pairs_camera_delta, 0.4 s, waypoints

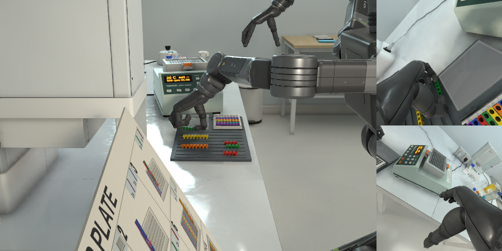R 268 -300 1618, 1 95 31, -100 0 5, 96, tips 15 -12 123, 21 106 124, 4 106 125, -13 107 122, -28 104 102. L 0 18 1312, 2 95 31, 98 5 -19, 20, tips 17 -21 107, 17 -70 108, 6 -43 74, -10 -40 66, -21 -39 60. Base. Camera 1280, -1 -95 -31

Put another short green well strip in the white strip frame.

R: position x=+0 y=+0 z=+0 thumb thumb_x=+0 thumb_y=+0 thumb_z=+0 | L: position x=+1 y=-13 z=-2 rotation rx=+0.3 ry=-0.6 rz=+0.1 grip=-4 thumb thumb_x=-1 thumb_y=-3 thumb_z=-1 index index_x=+0 index_y=+3 index_z=-1 middle middle_x=+0 middle_y=+0 middle_z=-5 ring ring_x=+0 ring_y=-1 ring_z=-4 little little_x=+1 little_y=-1 little_z=-4 | base forward=+0 left=+0 turn_left=+0.0
